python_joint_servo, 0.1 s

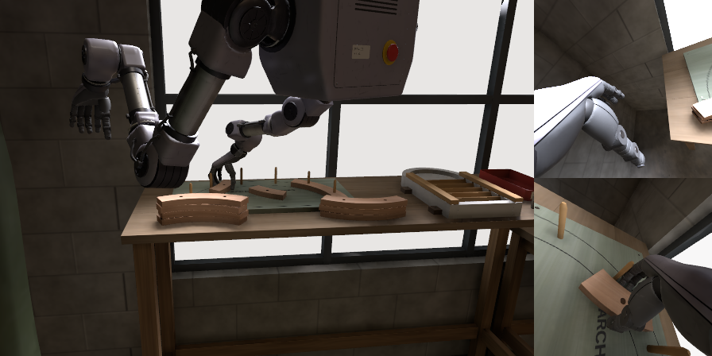R joints 43 -6 33 19 -46 -40, 668 -142 17, 0 0 -100, 83 55 0, 56, tips 15 7 125, 23 79 126, 5 78 125, -14 78 122, -35 78 110. L joints 23 15 117 15 -102 7, 530 328 291, 0 0 -100, -100 0 0, 96, tips 15 12 123, 26 -105 124, 5 -106 125, -16 -106 122, -40 -102 103. Torso joints 779. Base. Camera -592 664 493, 74 -60 -29, -63 -78 1
right.servo_j([0.758, -0.111, 0.581, 0.324, -0.800, -0.695])
right.gripper.move(0.056)
right.move_thumb(0.015, 0.007, 0.125)
right.move_index(0.023, 0.079, 0.126)
right.move_middle(0.005, 0.078, 0.125)
right.move_ring(-0.014, 0.078, 0.122)
right.move_little(-0.035, 0.078, 0.110)
left.servo_j([0.396, 0.257, 2.050, 0.255, -1.785, 0.120])
left.gripper.move(0.096)
left.move_thumb(0.015, 0.012, 0.123)
left.move_index(0.026, -0.105, 0.124)
left.move_middle(0.005, -0.106, 0.125)
left.move_ring(-0.016, -0.106, 0.122)
left.move_little(-0.040, -0.102, 0.103)
torso.move(0.779)
base.move(0.000, 0.000, 0.000)

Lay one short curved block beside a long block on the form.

right.servo_j([0.757, -0.111, 0.582, 0.324, -0.800, -0.695])
right.gripper.move(0.053)
right.move_index(0.023, 0.074, 0.126)
right.move_middle(0.005, 0.074, 0.125)
right.move_ring(-0.014, 0.073, 0.122)
right.move_little(-0.034, 0.074, 0.110)
